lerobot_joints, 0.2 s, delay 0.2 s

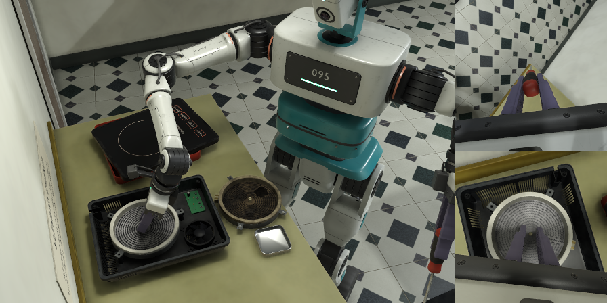R joints 85 33 -99 82 -114 86 113, 578 -274 62, 20 -35 -92, -87 -50 0, 23. L joints 121 88 -97 129 -97 93 146, 410 403 272, 45 14 -88, 85 25 47, 27. Torso joints 363. Base. Camera 1101 338 1035, -62 -40 -68, -55 84 0
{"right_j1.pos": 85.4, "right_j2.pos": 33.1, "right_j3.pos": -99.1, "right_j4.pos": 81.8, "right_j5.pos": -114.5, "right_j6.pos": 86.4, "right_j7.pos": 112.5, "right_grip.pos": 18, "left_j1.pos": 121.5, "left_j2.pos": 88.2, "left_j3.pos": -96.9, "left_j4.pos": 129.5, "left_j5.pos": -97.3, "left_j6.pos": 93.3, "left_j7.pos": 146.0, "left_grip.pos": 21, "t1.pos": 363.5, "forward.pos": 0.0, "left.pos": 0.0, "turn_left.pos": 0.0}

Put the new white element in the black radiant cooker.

{"right_j1.pos": 86.1, "right_j2.pos": 33.5, "right_j3.pos": -98.8, "right_j4.pos": 82.5, "right_j5.pos": -114.0, "right_j6.pos": 87.2, "right_j7.pos": 112.4, "right_grip.pos": 20, "left_j1.pos": 121.5, "left_j2.pos": 88.3, "left_j3.pos": -96.8, "left_j4.pos": 129.6, "left_j5.pos": -97.3, "left_j6.pos": 93.4, "left_j7.pos": 146.1, "left_grip.pos": 0, "t1.pos": 363.6, "forward.pos": -0.2, "left.pos": -0.1, "turn_left.pos": 0.0}
